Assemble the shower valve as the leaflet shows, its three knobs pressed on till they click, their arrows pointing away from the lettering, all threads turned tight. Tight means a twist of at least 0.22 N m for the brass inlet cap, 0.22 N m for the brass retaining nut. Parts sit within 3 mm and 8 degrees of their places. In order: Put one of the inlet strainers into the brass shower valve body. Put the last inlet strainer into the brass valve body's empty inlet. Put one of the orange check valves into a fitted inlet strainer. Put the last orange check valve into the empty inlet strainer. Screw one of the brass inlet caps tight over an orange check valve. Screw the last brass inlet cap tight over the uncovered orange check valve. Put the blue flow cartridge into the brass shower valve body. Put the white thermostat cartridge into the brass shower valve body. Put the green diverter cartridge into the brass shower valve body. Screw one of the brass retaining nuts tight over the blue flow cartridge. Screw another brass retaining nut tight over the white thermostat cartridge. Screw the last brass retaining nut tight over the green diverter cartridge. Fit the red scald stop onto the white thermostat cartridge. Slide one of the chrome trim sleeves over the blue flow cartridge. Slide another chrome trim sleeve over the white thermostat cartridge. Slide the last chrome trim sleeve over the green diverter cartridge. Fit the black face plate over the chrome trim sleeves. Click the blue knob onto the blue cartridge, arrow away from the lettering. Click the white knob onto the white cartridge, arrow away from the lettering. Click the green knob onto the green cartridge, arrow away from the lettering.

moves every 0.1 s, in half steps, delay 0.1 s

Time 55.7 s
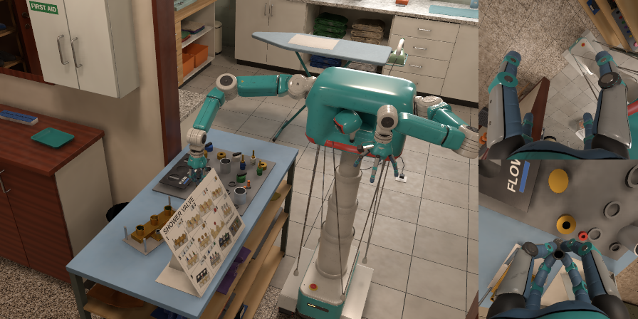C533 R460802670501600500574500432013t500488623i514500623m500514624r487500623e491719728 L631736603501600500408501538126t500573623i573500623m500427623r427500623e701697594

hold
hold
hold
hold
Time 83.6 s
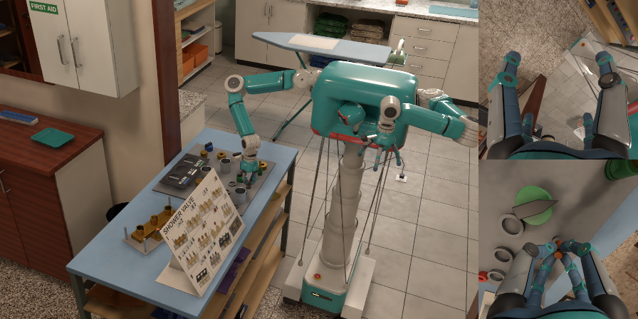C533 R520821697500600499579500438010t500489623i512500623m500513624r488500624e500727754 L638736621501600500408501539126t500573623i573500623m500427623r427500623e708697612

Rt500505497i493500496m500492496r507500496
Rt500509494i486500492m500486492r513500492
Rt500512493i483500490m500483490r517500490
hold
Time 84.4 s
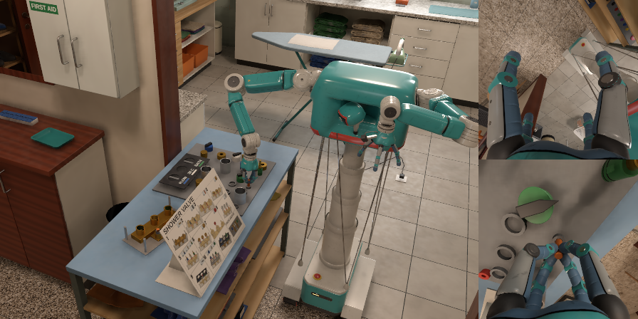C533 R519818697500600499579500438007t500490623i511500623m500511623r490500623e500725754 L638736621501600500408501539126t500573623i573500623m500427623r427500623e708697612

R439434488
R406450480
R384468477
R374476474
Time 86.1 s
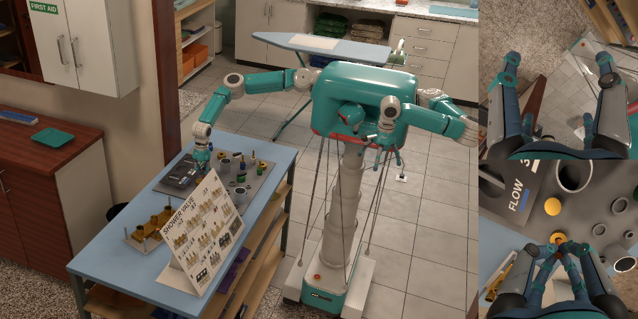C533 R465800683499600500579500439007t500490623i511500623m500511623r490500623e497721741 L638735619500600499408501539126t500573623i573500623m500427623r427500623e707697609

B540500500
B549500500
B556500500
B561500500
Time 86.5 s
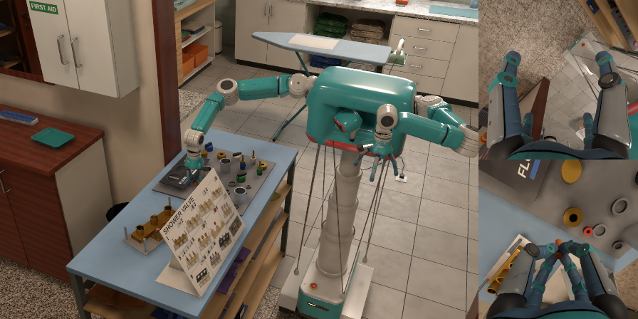C533 R457800663500600500579500439007t500490623i511500623m500511623r490500623e489721722 L629736599500600500408501539126t500573623i573500623m500427623r427500623e699697590

B565500500
B565500500
B561500500
B555500500
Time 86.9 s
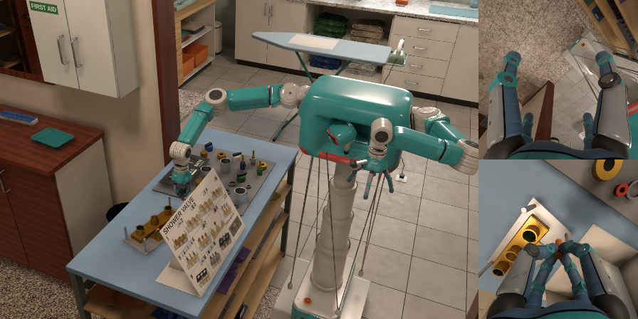C533 R446801637500600500579500439007t500490623i511500623m500511623r490500623e479721697 L618736573501600500408501538126t500573623i573500623m500427623r427500623e688697565

R502494507498500499500 B548500500
B537500501
B526500501
B513500500
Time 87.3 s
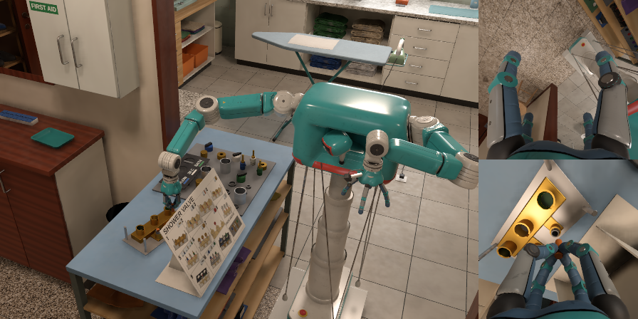C533 R440801623500600500579500439007t500490623i511500623m500511623r490500623e473721684 L612736559501600500408501538126t500573623i573500623m500427623r427500623e683697552

hold
hold
hold
hold
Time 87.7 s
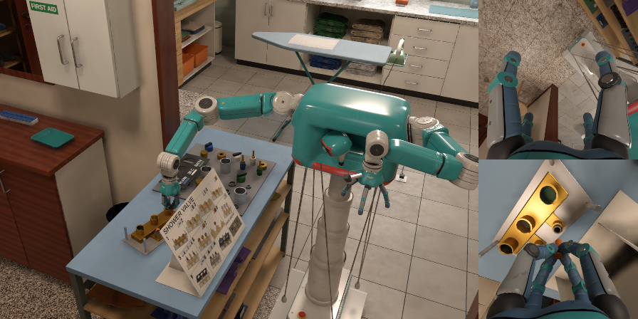C533 R439800622500600500579500439007t500490623i511500623m500511623r490500623e472721681 L612736558500600500408501538126t500573623i573500623m500427623r427500623e682697549

hold
R501496502
hold
hold
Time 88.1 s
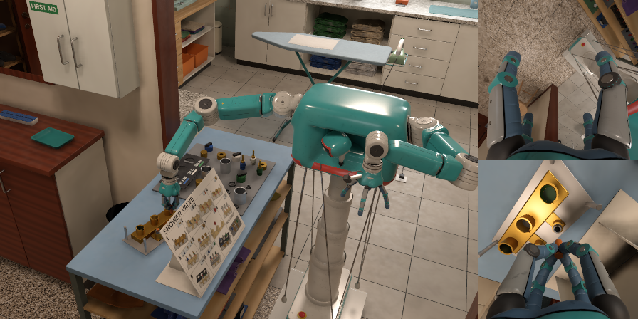C533 R439800622500600500579500439007t500490623i511500623m500511623r490500623e472721681 L612736558501600500408501538126t500573623i573500623m500427623r427500623e682697549

hold
R496518505502500499500
R495536511504500499500
R495542509
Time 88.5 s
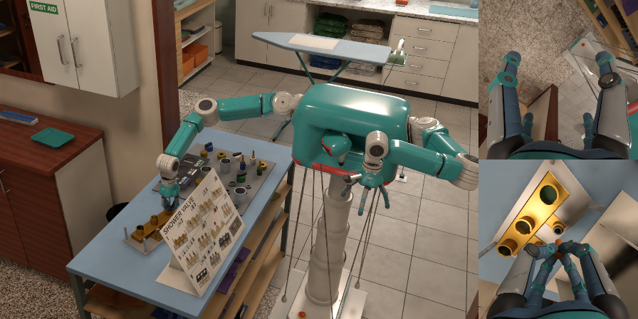C533 R439805622501600501579500439007t500490623i511500623m500511623r490500623e472724680 L612736558501600500408501538126t500573623i573500623m500427623r427500623e682697549

R499536504
R501528502
R501522502
R499524502
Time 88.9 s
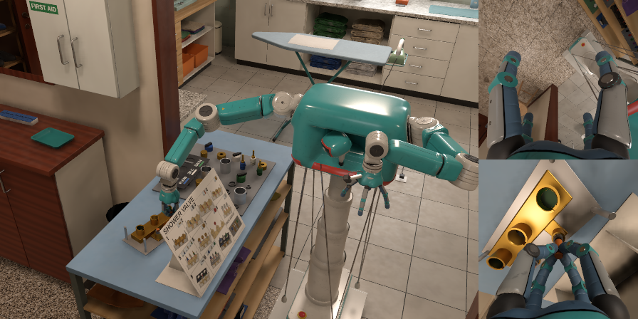C533 R438812623501600502579501439007t500490623i511500623m500511623r490500623e473728678 L612736558501600500408501538126t500573623i573500623m500427623r427500623e682697549

R499528502
R501528502
R502524501
R501514502
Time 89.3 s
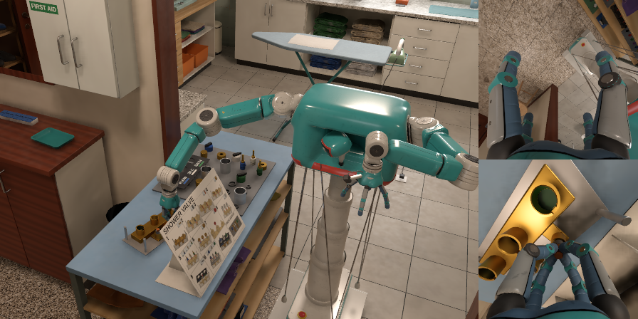C533 R438818623500600502579501439007t500490623i511500623m500511623r490500623e474732676 L612736557501600500408501538126t500573623i573500623m500427623r427500623e682697549

hold
hold
hold
Rt500505497i492500496m501492496r508500496
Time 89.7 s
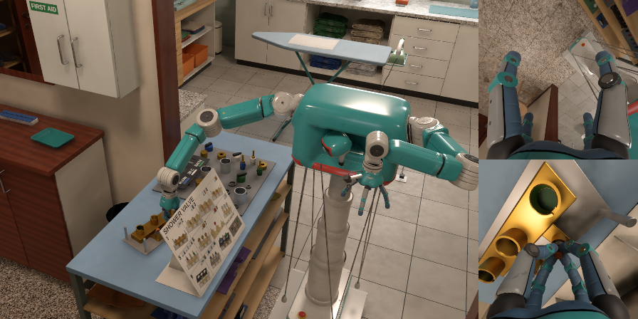C533 R438818623500600501579501439007t500490623i511500623m500511623r490500623e474732676 L612736558500600500408500538126t500573623i573500623m500427623r427500623e682697549

Rt500499500i499500500m500499500r501500500
Rt500499500i501500500m500501500r499500500
Rt500498500i502500500m500503500r497500500
Rt500497499i503500499m500504499r496500500
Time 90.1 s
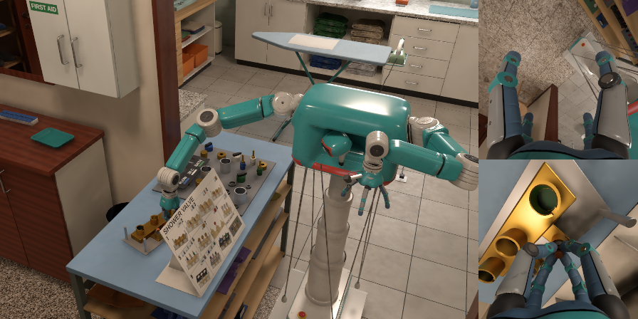C533 R438818623500600501579501439011t500488623i513500623m500512623r490500623e474732676 L612736558500600500408500538126t500573623i573500623m500427623r427500623e682697549

Rt500495500i505500500m500505500r493500501
Rr491500501
Ri502500500r491500502
R500488500r495500501
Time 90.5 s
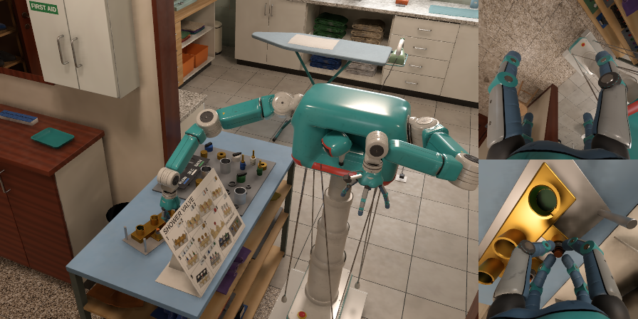C533 R438819623500600502579501439020t500484623i517500623m500517623r484500622e475732676 L612736558501600500408501538126t500573623i573500623m500427623r427500623e682697549

R500464500t500499500r499500501
R505448518500490500500t500491500i509500500m500508500r493500500
R513448548500472500500t500485500i515500500m500514500r487500500
R521460582498452499500i513500500
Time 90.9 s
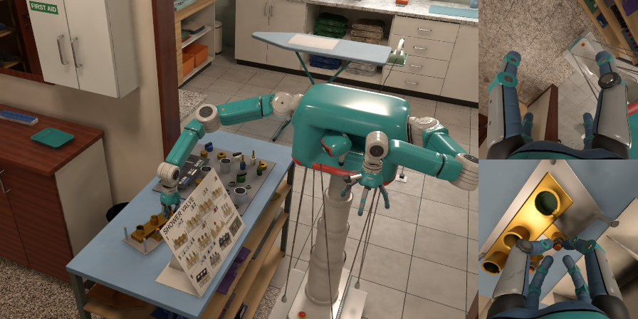C533 R439810627500600502584501447035t500475623i524500623m500523623r476500623e473725683 L612736557501600500408501538126t500573623i573500623m500427623r427500623e682697549

R527480604498438499500
R529492616498432499500t500498500r497500500e506432583
R531498618501430498500
R529496616501430498500
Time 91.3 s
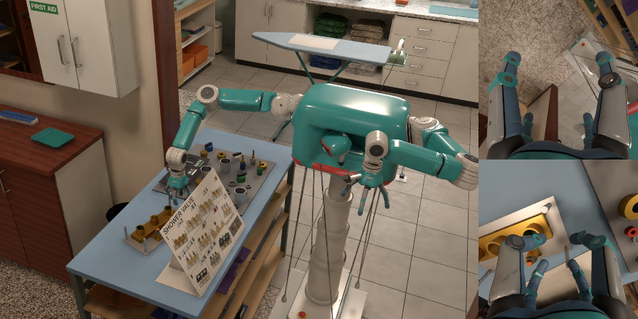C533 R446808651500600501600500493049t500468623i531500623m500531623r469500623e474711702 L612736558501600500408501538126t500573623i573500623m500427623r427500623e682697549

R529498611500432500500
R525498596500444500500
R519498569500460500500
R510496541500476500500
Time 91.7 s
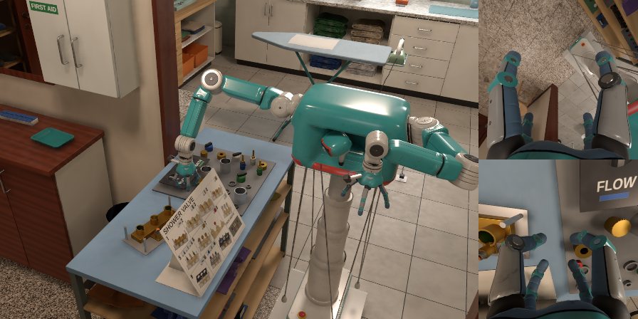C533 R450808670500600500595500531050t500468623i531500623m500531623r469500623e477701709 L612736558501600500408501538126t500573623i573500623m500427623r427500623e682697549

hold
R501498504500498500500
hold
hold
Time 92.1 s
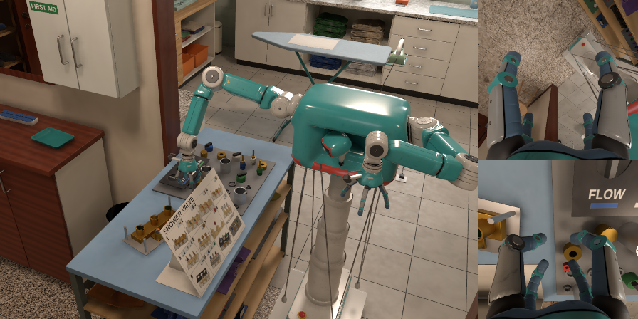C533 R451808674499600500593500538050t500468623i531500623m500531623r469500623e478697710 L612736558501600500408501538126t500573623i573500623m500427623r427500623e682697549

hold
hold
R501498498
hold
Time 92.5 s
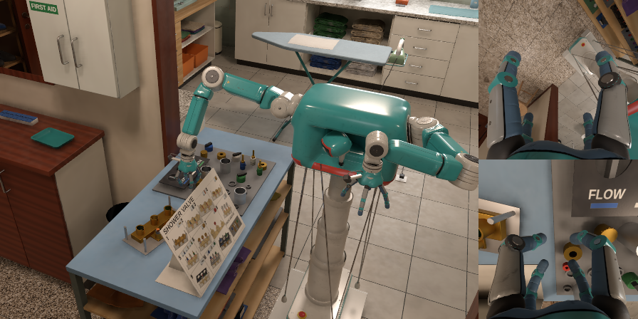C533 R451808673500600500593500537050t500468623i531500623m500531623r469500623e478697710 L612736558501600500408501538126t500573623i573500623m500427623r427500623e682697549

hold
hold
B496500500
B484500500
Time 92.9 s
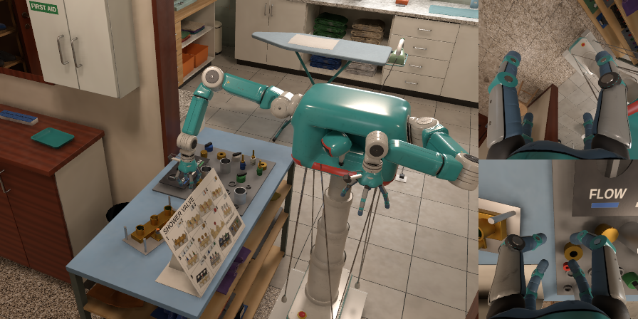C533 R451808673500600500593500537050t500468623i531500623m500531623r469500623e478698710 L612736558501600500408501538126t500573623i573500623m500427623r427500623e682697549

B469500500
R503496509498500499500 B457500502
R503496509 B452500502
B455500502
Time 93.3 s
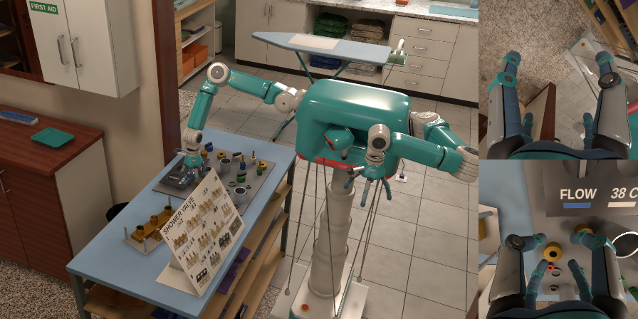C533 R457808688500600500593500537050t500468623i531500623m500531623r469500623e483698722 L618736572501600500408501539126t500573623i573500623m500427623r427500623e686697560

B465500502
B479499502
hold
hold
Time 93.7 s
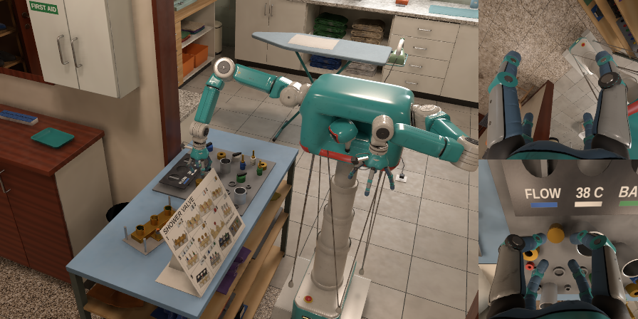C533 R462808699500600499593500537050t500468623i531500623m500531623r469500623e489698735 L623736583500600500408501538126t500573623i573500623m500427623r427500623e692697574

hold
hold
hold
hold
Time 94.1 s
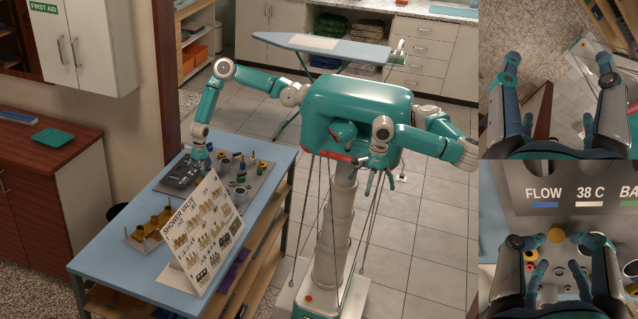C533 R462808699500600500593500537050t500468623i531500623m500531623r469500623e489698735 L623736583500600500408501538126t500573623i573500623m500427623r427500623e692697574

hold
R498514499 B500500500
R496528501
R495534503
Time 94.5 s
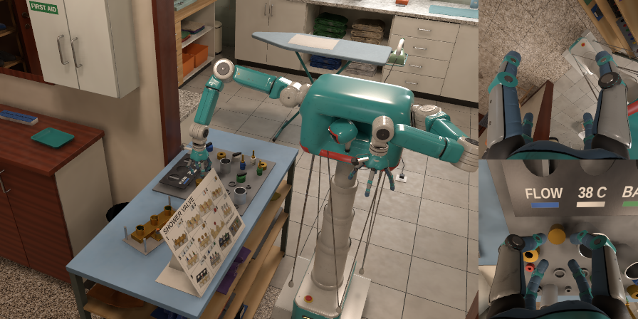C533 R462811698500600500593500537050t500468623i531500623m500531623r469500623e488701735 L623736583500600500408500538126t500573623i573500623m500427623r427500623e692697574

R498530501
R500518500
hold
hold
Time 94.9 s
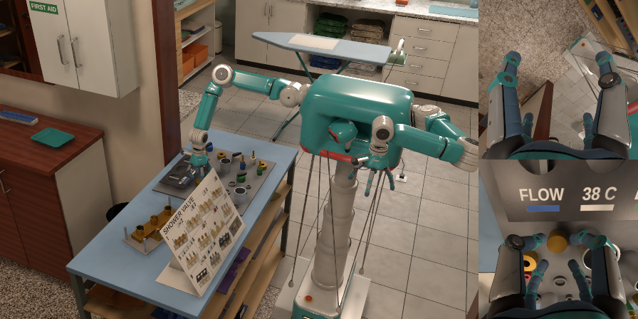C533 R461816698500600500593500537050t500468623i531500623m500531623r469500623e487705734 L623736583501600500408501538126t500573623i573500623m500427623r427500623e692697574

hold
hold
hold
R499496502
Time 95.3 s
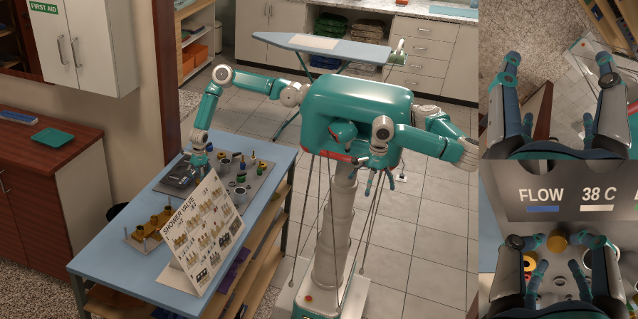C533 R461816698500600500593500537050t500468623i531500623m500531623r469500623e487705734 L623736583501600500408501538126t500573623i573500623m500427623r427500623e692697574

hold
hold
R501498502
hold
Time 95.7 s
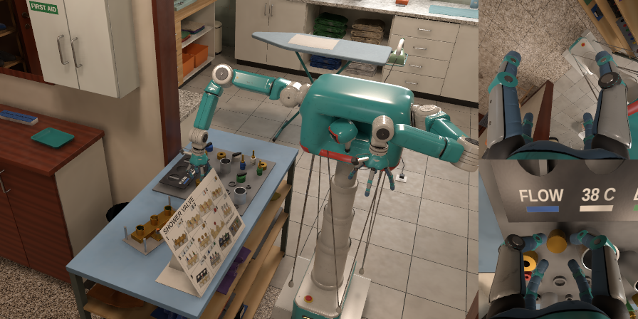C533 R461816698500600500593500537050t500468623i531500623m500531623r469500623e487705734 L623736583501600500408501538126t500573623i573500623m500427623r427500623e692697574

hold
R501516498
R501532496
R501536498
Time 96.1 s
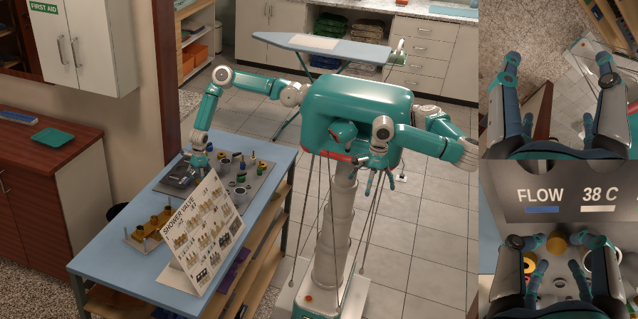C533 R461819698500600500593500537050t500468623i531500623m500531623r469500623e487708734 L623736583501600500408501538126t500573623i573500623m500427623r427500623e692697574

R500528500
R502516501
hold
hold
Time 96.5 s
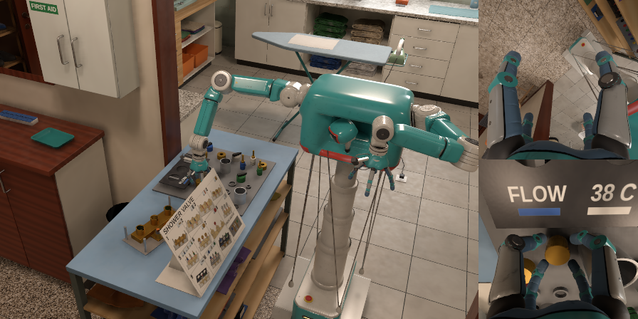C533 R461824698500600500593500537050t500468623i531500623m500531623r469500623e487712734 L623736583501600500408501538126t500573623i573500623m500427623r427500623e692697574

Rt500504500i496500500m500496500r504500500
Rt500505500m500495500r505500500
Rt500505500i496500500m500495500r505500500
Rt500505500i495500500m500495500r505500500
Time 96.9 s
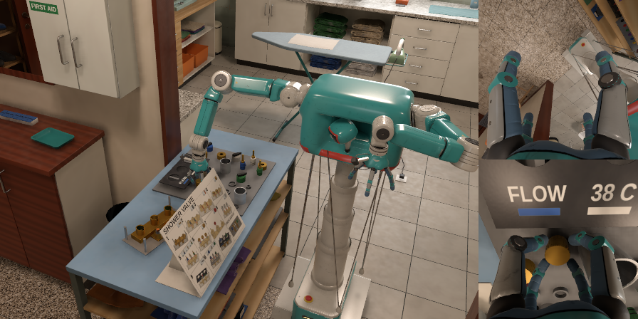C533 R461824698500600500593500537041t500473623i528500623m500527623r473500623e487712734 L623736583501600500408501538126t500573623i573500623m500427623r427500623e692697574

Rt500505500m500495500r505500500
Rt500505500i495500500m500495500r505500500
Rt500503500i495500500m500495500r503500500
Rt500499500i495500500m500499500r500500499
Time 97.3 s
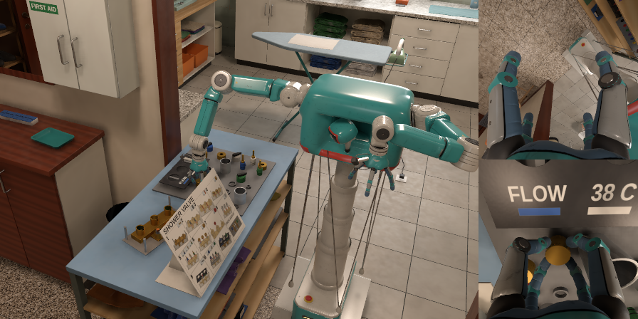C533 R461823698500600500593500537033t500477624i524500623m500524624r476500624e487712734 L623736583501600500408501538126t500573623i573500623m500427623r427500623e692697574

Rt500502499i499500500m500497499r503500499
Rt500511496i488500495m500485494r516500494
Rt500519491i477500488m500475487r526500487
hold
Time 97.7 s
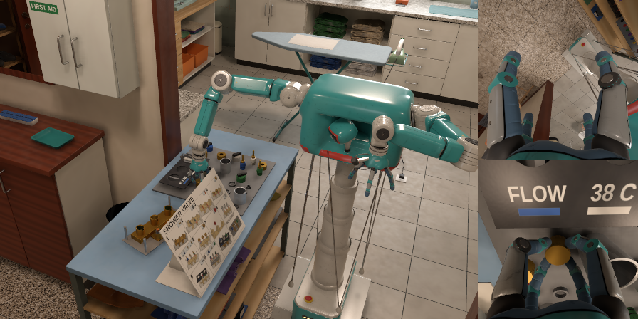C533 R461824698500600500593500537031t500478623i522500623m500522623r477500623e487712734 L623736583501600500408501538126t500573623i573500623m500427623r427500623e692697574

Ri478500488
Ri477500488m500476487r524500488
Rt500518491i477500487m500475486r525500487
hold
Ri476500487m500474486
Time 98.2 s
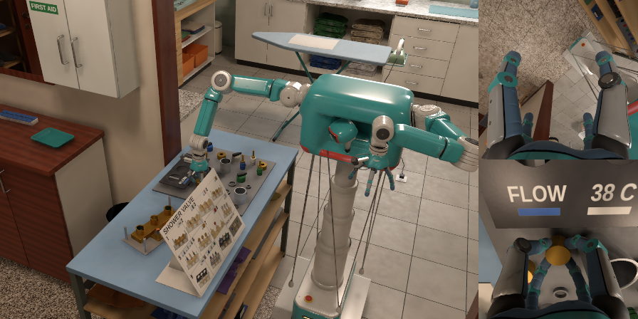C533 R461824698500600500593500537029t500479623i521500622m500521623r478500623e487712734 L623736583501600500408501538126t500573623i573500623m500427623r427500623e692697574

R500494500t500519490i475500486m500474485r527500485
R502474501m500473485
R500450500t500520490i474500485m500473484r528500485
R499424498m500472483r528500484
R496412486500498500500t500520489i473500484
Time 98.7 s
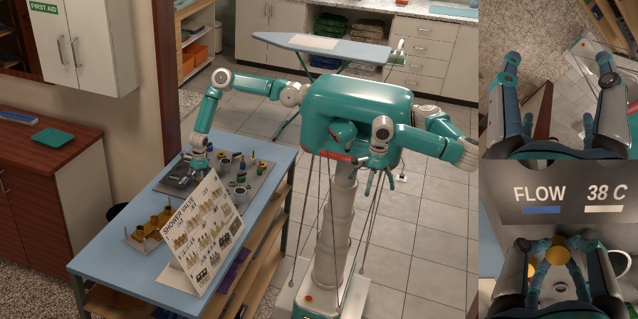C533 R461819698500600500593500537029t500479623i521500622m500521623r478500623e487708734 L623736583501600500408501538126t500573623i573500623m500427623r427500623e692697574

R482432449500490500500t500522488i472500483m500470482r530500482
R469462409501484498500i471500482m500470481
R461484388501482498500
R459492383500480500500
